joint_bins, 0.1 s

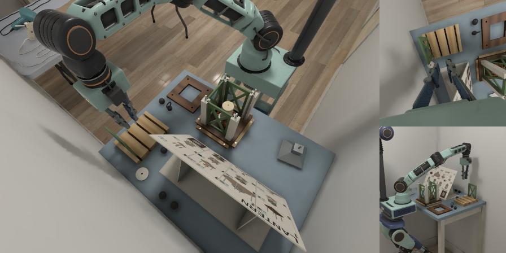R joints -138 -52 -111 56 -47 97 -81, 610 -135 232, -1 1 -100, -100 0 1, 22. Torso joints 283. Base. Camera 692 203 698, -33 -33 -88, -63 78 -6

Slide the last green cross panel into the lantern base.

115 118 123 100 121 135 115 41 128 128 128 128
